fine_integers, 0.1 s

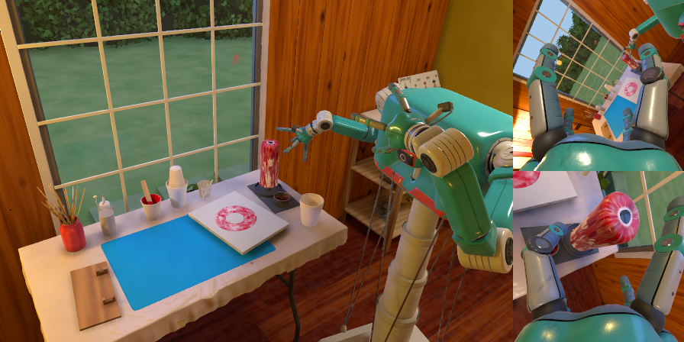R 248 -630 270, 53 -46 -71, -66 -75 0, 110, tips 0 -61 123, 96 0 109, 0 62 123, -96 0 109. L 430 201 756, -13 -99 -11, -98 14 -14, 126, tips 0 73 123, 73 0 123, 0 -73 123, -73 0 123. Base. Camera 1008 892 1101, -32 -81 -50, -94 35 3
24812,-63011,27022,25130,-9474,10295,10954,0,-6139,12349,9570,0,10863,0,6155,12314,-9596,0,10853,43048,20071,75578,11019,-14551,11656,12610,0,7272,12312,7281,0,12308,0,-7281,12308,-7280,0,12308,0,0,0

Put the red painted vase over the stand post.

22205,-60669,28611,25138,-9468,10279,10965,0,-6158,12384,9565,0,10821,0,6191,12307,-9661,0,10906,43012,20082,75602,11022,-14554,11663,12610,0,7274,12311,7282,0,12307,0,-7282,12307,-7282,0,12307,-14,-5,6
